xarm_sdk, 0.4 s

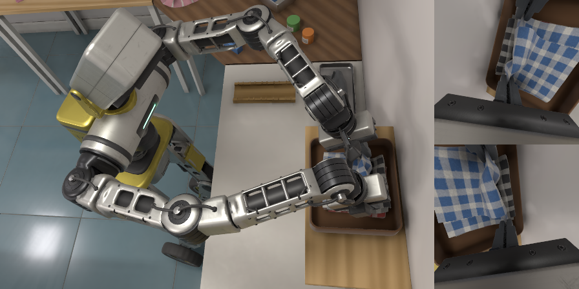R 676 -53 368, 43 20 -88, 83 29 48, 2. L 636 63 369, 49 4 -87, -83 -29 -48, 3. Base. Camera 592 -376 1222, -30 38 -88, 92 34 -17
right.set_servo_cartesian([676.3, -53.0, 367.8, 151.6, -2.4, 110.8])
right.set_gripper_position(17)
left.set_servo_cartesian([635.6, 62.5, 369.1, -151.2, -6.2, -74.1])
left.set_gripper_position(24)
base.move(0.0, 0.0, 0.0)

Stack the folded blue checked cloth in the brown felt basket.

right.set_servo_cartesian([682.9, -51.0, 363.4, 151.2, -2.1, 111.3])
right.set_gripper_position(22)
left.set_servo_cartesian([640.9, 63.9, 364.2, -150.8, -6.4, -73.6])
left.set_gripper_position(0)
